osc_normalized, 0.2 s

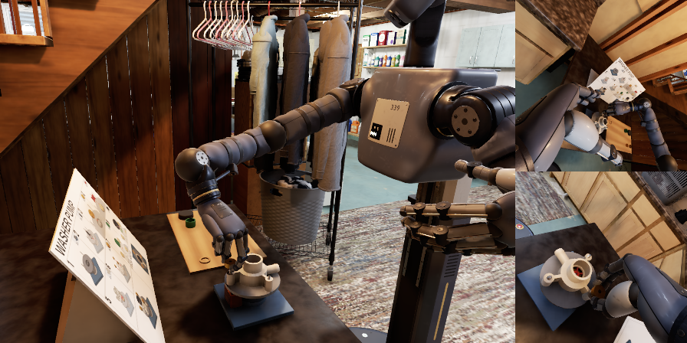R 553 104 888, 0 0 -100, -52 85 0, 16, tips 15 31 125, 24 61 126, 6 63 125, -10 43 56, -22 42 51. L 353 407 1144, 22 -97 -11, -88 -25 41, 96, tips 15 12 123, 21 -106 124, 4 -106 125, -13 -107 122, -28 -104 102. Base. Camera 696 717 1281, -29 -91 -29, -95 30 3

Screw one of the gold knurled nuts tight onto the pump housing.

[-0.005, -0.003, -0.017, 0.000, 0.000, 0.000, 0.97, 0.000, 0.000, 0.000, 0.000, 0.000, 0.000, 0.000, 0.000, 0.000, 0.000, 0.000, 0.000, 0.000, 0.000, 0.000, 0.000, 0.000, 0.000, 0.000, 0.000, 0.000, -1.00, 0.000, 0.000, 0.000, 0.000, 0.000, 0.000, 0.000, 0.000, 0.000, 0.000, 0.000, 0.000, 0.000, 0.000, 0.000, 0.000, 0.000, 0.000]
